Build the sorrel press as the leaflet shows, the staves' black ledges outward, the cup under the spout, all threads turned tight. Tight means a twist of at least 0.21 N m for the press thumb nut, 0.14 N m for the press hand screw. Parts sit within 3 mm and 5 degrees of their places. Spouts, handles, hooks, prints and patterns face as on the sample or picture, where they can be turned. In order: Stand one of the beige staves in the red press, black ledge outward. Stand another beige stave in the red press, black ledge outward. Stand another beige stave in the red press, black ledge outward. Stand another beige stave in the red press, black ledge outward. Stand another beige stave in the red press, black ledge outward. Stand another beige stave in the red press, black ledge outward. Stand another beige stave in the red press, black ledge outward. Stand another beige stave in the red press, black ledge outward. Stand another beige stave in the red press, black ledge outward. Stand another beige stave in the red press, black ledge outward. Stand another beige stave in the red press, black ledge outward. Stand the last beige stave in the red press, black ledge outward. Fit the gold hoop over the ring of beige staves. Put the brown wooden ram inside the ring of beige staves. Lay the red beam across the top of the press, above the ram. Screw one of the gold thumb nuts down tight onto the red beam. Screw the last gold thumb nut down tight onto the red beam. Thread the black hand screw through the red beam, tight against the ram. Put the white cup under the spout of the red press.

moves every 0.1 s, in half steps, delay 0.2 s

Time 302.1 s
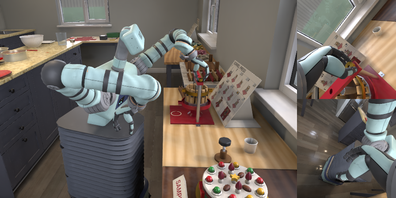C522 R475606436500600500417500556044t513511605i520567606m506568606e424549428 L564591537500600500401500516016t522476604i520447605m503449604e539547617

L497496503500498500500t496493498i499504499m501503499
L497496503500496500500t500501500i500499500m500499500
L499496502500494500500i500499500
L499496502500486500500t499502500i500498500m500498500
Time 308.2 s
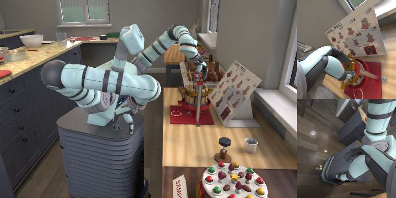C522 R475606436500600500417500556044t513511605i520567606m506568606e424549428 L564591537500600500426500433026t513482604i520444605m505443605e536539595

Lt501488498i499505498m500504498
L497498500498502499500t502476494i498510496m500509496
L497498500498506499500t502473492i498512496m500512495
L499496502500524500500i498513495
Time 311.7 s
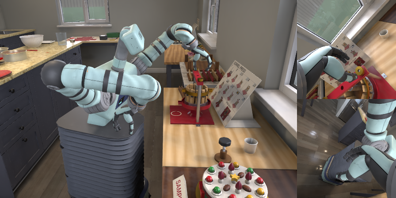C522 R475606436500600500417500556044t513511605i520567606m506568606e425549428 L564578537500600500400500506044t513489604i520432605m505433605e535541613

R495478503e502476504 L495476503e494482500
R493460505500500497500e500454506 L493458505e486460501
R490448505e500444506 L492446506498500499500e482446500
R492444503e505442510 L493444505e481446497
R497450500e509444508 L499452502e486452495
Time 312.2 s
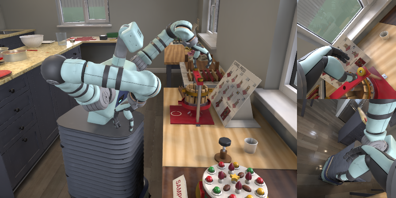C522 R475601436501600500417501556044t513511605i520567606m506568606e424544430 L564573537500600500400500506044t513489604i520432605m505433605e533537614

R500458500e509444508 L503460500e488456495
R502460501e509442511 L504460501e488456495
R500460503e511442512 L502462501e490456496
R497458503e512440516 L500462503e490456496
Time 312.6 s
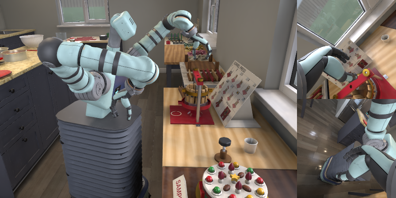C522 R474590436501600500417501556044t513511605i520567606m506568606e424531432 L563562537500600500400500506044t513489604i520432605m505433605e529525614

R499460502e517440517 L500464503e491458495
R500472500499500502500e521444516 L502476501500500500500e494462495
R502488501e520466510 L503490500e500478494
R502498501500500500500e512488505 L504500501
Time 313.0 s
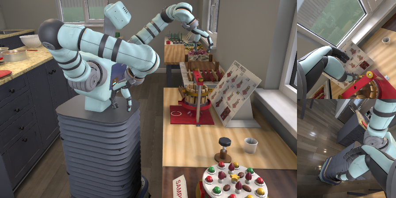C522 R474582436501600500417501556044t513511605i520567606m506568606e426518435 L563554537500600500400500505044t513489604i520432605m505433605e526515613

L503502503502500501500
hold
hold
hold
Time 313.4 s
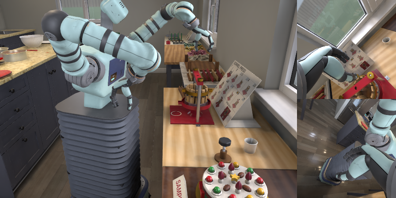C522 R475581436500600500417500556044t513511605i520567606m506568606e429513436 L564554537500600500400500506044t513489604i520432605m505433605e526512612

B504495505
B512485517
B521473530
B528464541
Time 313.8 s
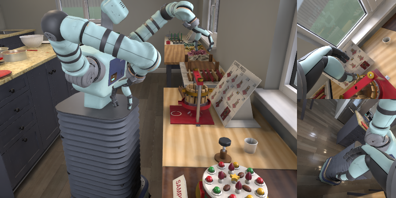C522 R475581436500600500417500555044t513511605i520567606m506568606e429513435 L564553538500600500400500505044t513489604i520432605m505433605e526512612

B534458548
L499496492500500500500 B536456550
B534458548
B529463542
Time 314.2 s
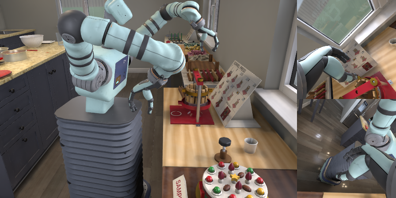C522 R495581424500600500411500545044t513511605i520567606m506568606e450513419 L572553535500600500400500493044t513489604i520432605m505433605e525512605

B522472532
B513483519
hold
hold
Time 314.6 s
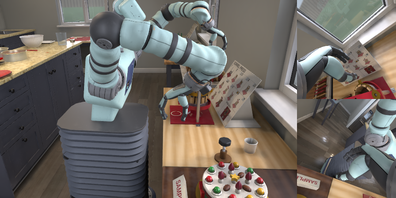C522 R519581413500600501406500534044t513511605i520567606m506568606e473513403 L581553533499600500402499481044t513489604i520432605m505433605e524512598

hold
hold
hold
hold
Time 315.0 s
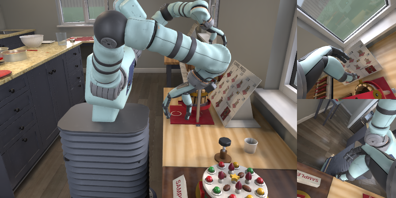C522 R520580414501600500405501532044t513511605i520567606m506568606e475513402 L580553535500600500402500480044t513489604i520432605m505433605e524512598

hold
hold
hold
hold
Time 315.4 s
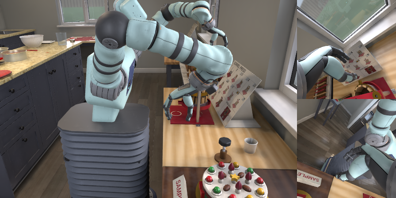C522 R521581413500600500405500532044t513511605i520567606m506568606e475513402 L581553533499600500402499480044t513489604i520432605m505433605e525512597

L498496487t500504500i500496500m500496500
L496498468t500510500i500490500m500490500
L495510442500504500500t500512500i500489500m500489500
L492526421500510500500m500492500
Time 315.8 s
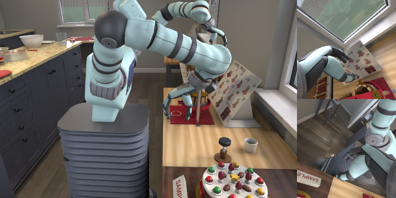C522 R520581413500600500405500532044t513511605i520567606m506568606e475513402 L581553533500600500402500480045t513489604i520432605m505432605e525512596

L490540409500514500500
L491550401498518499500
L491556401498522499500
L491560404498524499500
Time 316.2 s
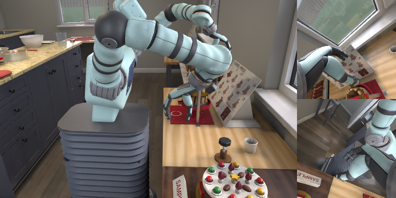C522 R520581413500600500405500532044t513511605i520567606m506568606e475513402 L580559516499600501401499486067t513501604i520421605m505421605e530513584

L491564404498524499500
L491568407498524499500
L491570410497524500500
L491574413497524500500
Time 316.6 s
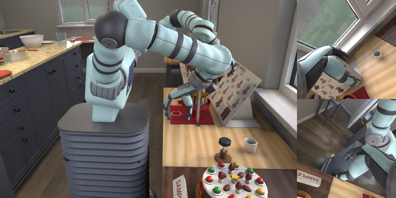C522 R520581413500600500405500532044t513511605i520567606m506568606e475513402 L578572494499600501400499503068t513501604i520421605m505421605e537520568

L492578416498524499500
L492582421497522497500
L492588427497522497500
L494592434498522499500e505584446
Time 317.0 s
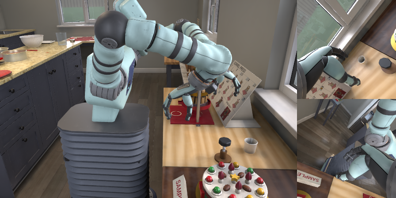C522 R520581413500600500405500532044t513511605i520567606m506568606e475513402 L577589474499600501402499520068t513501604i520421605m505421605e541531552

L495592448498518499500
L496590462498514499500
L497578479498510499500
L498564490
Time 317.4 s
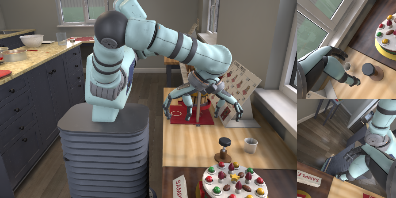C522 R520581413500600500405500532044t513511605i520567606m506568606e475513402 L576610460499600501406499535068t513501604i520421605m505421605e541547540

L498546499
L499528502
L499512504
hold
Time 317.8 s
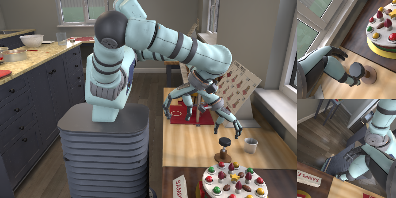C522 R520581413500600500405500532044t513511605i520567606m506568606e475513402 L575625456500600501408500539068t513501604i520421605m505421605e541558536

hold
hold
L500510503498504499500t500494500i500505500m500505500
L500524503498510499500
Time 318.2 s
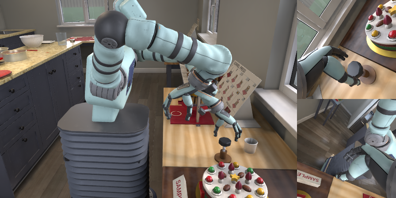C522 R520581413500600500405500532044t513511605i520567606m506568606e475513402 L576627456500600500408500539068t513501604i520421605m505421605e541559536

L499526504499510502500i500505500m500505500
L499520504499508502500t499495500i500505500m500505500
L500510503t499495500i500505500m500505500
Lt500495500i500505500m500505500
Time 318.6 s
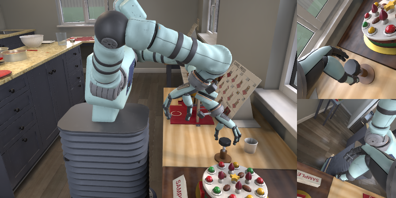C522 R520581413500600500405500532044t513511605i520567606m506568606e475513402 L576632456500600500410500544058t513496604i520426605m505426605e541562537

Lt500495500i500505500m500505500
Lt500495500i500505500m500505500
L497498503t500501500i500502500m500505500
Lt500497500m500501500
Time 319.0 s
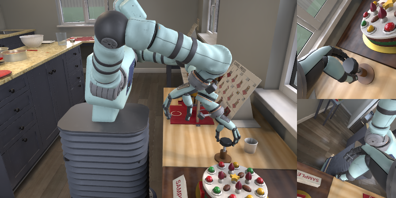C522 R520581413500600500405500532044t513511605i520567606m506568606e475513402 L576633456500600499411500545047t513491604i520432605m505432605e541563537

Lt501489499i500504499m500503499
Lt501482498i500506499m500505499
Lt501482498i499507500m500507499
Lt501482497i499509499m500508498
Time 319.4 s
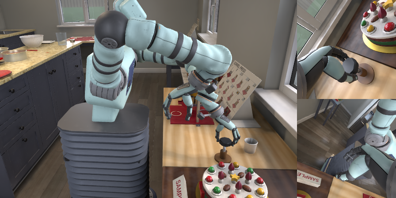C522 R520581413500600500405500532044t513511605i520567606m506568606e475513402 L576633456500600499411500545045t513490604i520433605m505433605e541564537

Li499510499m500509498
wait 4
L497492503
L497478503
L499458502
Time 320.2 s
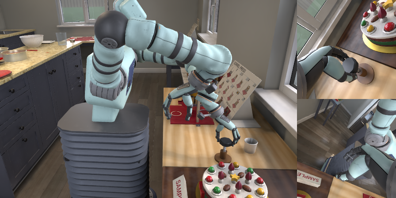C522 R520581413500600500405500532044t513511605i520567606m506568606e475513402 L576633456500600499411500545043t513489604i520433605m505433605e541564537

L499432507
L500412516500496500500
L506402542500486500500e509440535
L510404567500474500500
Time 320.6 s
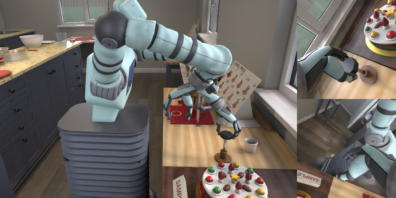C522 R520581413500600500405500532044t513511605i520567606m506568606e475513402 L576622457500600499411500545043t513489604i520433605m505433605e542558538

L511414587500462500500
L511422597502452501500
L511430603502446501500
L508436606502444501500
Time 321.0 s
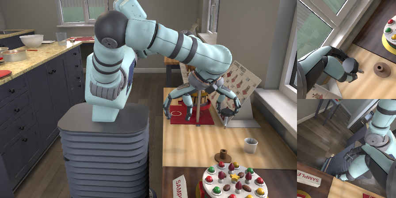C522 R520581413500600500405500532044t513511605i520567606m506568606e475513402 L579603472500600499403501524043t513489604i520433605m505433605e543543549

L503440609503444500500
L500442612503444500500
L497446612502444501500
L493450614502444501500e482464554
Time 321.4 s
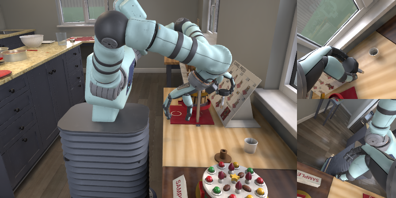C522 R520581413500600500405500533044t513511605i520567606m506568606e475513402 L580590495501600499401500483043t513489604i520433605m505433605e541529561

L488452614502444501500
L482454615502444501500
L478456613503442500500
L475460614503444500500
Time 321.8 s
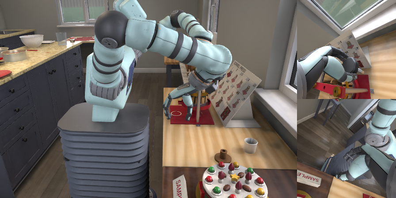C522 R520581413500600500405500533044t513511605i520567606m506568606e475513402 L578580519500600499417500445043t513489604i520433605m505433605e536520574

L469462614502446501500
L465466613502450501500
L466474603502460501500
L468480591502472501500
